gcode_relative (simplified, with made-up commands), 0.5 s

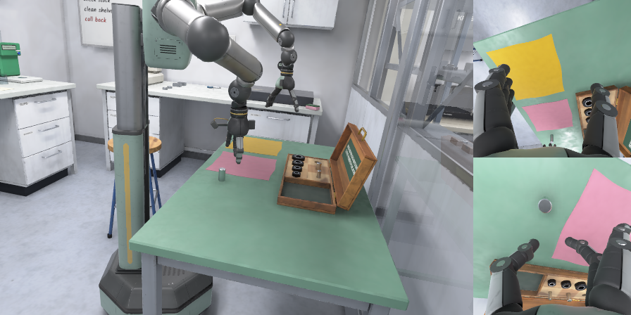R 312 -287 95, 5 6 -100, -7 100 6, 42, tips 0 -31 145, 23 97 134, 0 29 146, -23 103 129. L 571 169 204, 0 0 -100, 79 -61 0, 126, tips 0 76 145, 23 -74 147, 0 -74 147, -23 -74 147. Base. Camera 183 -1344 465, 11 94 -33, 99 -9 8

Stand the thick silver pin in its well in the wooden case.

T1 G91 G1 X-45.1 Y-8.9 Z-16.4 A-1.0 B2.6 C-6.3 S42.3
T1 M100 (index) 0.0 0.5 -0.5
